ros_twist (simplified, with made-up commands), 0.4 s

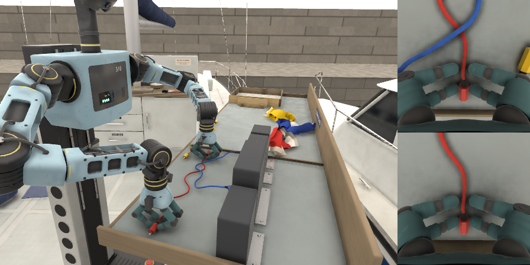R 393 -226 -8, 0 0 -100, 100 2 0, 13, tips 19 -14 109, 19 15 109, -19 15 109, -19 -14 109. L 396 216 -8, 1 0 -100, -100 1 -1, 12, tips 19 14 108, 19 -15 109, -19 -15 108, -19 15 108. Base. Camera 680 -744 493, -29 89 -35, 95 32 1

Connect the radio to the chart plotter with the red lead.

right_twist: {linear: {x: 0.000, y: 0.000, z: 0.000}, angular: {x: 0.00, y: 0.00, z: 0.00}}
right_gripper: {position: 0.000}
right_thumb: {thumb_x: 0.000, thumb_y: 0.015, thumb_z: 0.000}
right_index: {index_x: 0.000, index_y: -0.013, index_z: 0.000}
right_middle: {middle_x: 0.000, middle_y: 0.007, middle_z: 0.000}
right_ring: {ring_x: 0.000, ring_y: -0.007, ring_z: 0.000}
left_twist: {linear: {x: 0.000, y: 0.000, z: 0.000}, angular: {x: 0.00, y: 0.00, z: 0.00}}
left_gripper: {position: 0.000}
left_thumb: {thumb_x: 0.000, thumb_y: -0.014, thumb_z: 0.000}
left_index: {index_x: 0.000, index_y: 0.013, index_z: 0.000}
left_middle: {middle_x: 0.000, middle_y: -0.006, middle_z: 0.000}
left_ring: {ring_x: 0.000, ring_y: 0.007, ring_z: -0.001}
cmd_vel: {linear: {x: 0.000, y: 0.000}, angular: {z: 0.000}}
